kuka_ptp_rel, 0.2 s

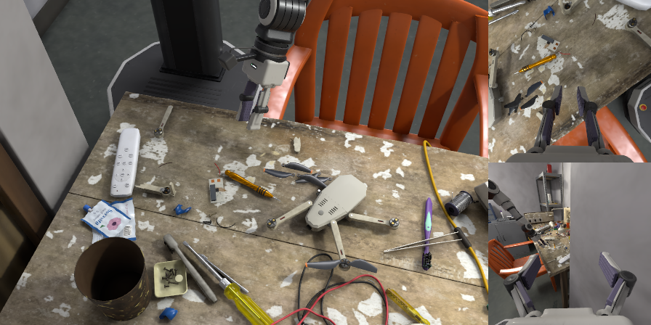R joints 167 53 135 81 -33 19, 475 -204 389, 52 85 -7, 85 -52 5, 96. L joints 130 43 108 -2 3 100, 566 419 62, 48 -18 -86, -63 -75 -20, 27. Torso joints 612. Camera 1229 630 852, -56 -19 -80, -27 96 -4

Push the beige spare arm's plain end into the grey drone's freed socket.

R: PTP_REL {A1 0.03, A2 -0.01, A3 0.04, A4 0.06, A5 0.02, A6 -0.05}
L: PTP_REL {A1 -0.67, A2 -4.90, A3 -1.81, A4 1.92, A5 -6.64, A6 -11.55}
